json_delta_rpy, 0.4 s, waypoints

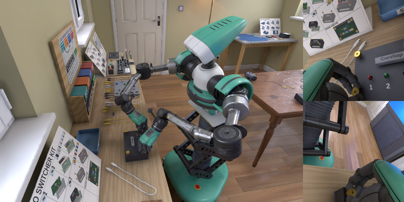R 457 -34 65, 0 0 -100, -74 67 0, 7, tips 13 37 124, 24 58 125, 6 61 125, -10 40 59, -21 40 54. L 485 127 66, 1 0 -100, -97 -25 -1, 7, tips 18 -37 124, 24 -60 125, 5 -58 125, -9 -40 59, -21 -40 53. Base. Camera 713 768 805, -31 -78 -54, -93 37 1

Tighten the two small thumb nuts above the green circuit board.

{"right": {"position": {"x": -0.8, "y": -0.1, "z": 1.0}, "rotation": {"roll": 0.2, "pitch": 0.1, "yaw": -29.4}, "grip": 0.00, "thumb": {"thumb_x": 5.2, "thumb_y": 18.3, "thumb_z": -6.5}, "index": {"index_x": -2.1, "index_y": -8.3, "index_z": -2.8}, "middle": {"middle_x": -0.7, "middle_y": -11.9, "middle_z": -4.5}, "ring": {"ring_x": -0.9, "ring_y": 1.7, "ring_z": -2.5}, "little": {"little_x": -0.3, "little_y": 1.7, "little_z": -2.3}}, "left": {"position": {"x": 0.8, "y": 0.9, "z": -0.3}, "rotation": {"roll": 0.2, "pitch": 0.2, "yaw": -29.4}, "grip": 0.00, "thumb": {"thumb_x": -2.6, "thumb_y": -19.5, "thumb_z": -8.1}, "index": {"index_x": -1.4, "index_y": 10.8, "index_z": -3.9}, "middle": {"middle_x": 0.1, "middle_y": 8.5, "middle_z": -3.7}, "ring": {"ring_x": -1.0, "ring_y": -1.1, "ring_z": -1.2}, "little": {"little_x": -0.3, "little_y": -1.4, "little_z": -2.1}}, "base": {"forward": 0.1, "left": 0.1, "turn_left": 0.0}}
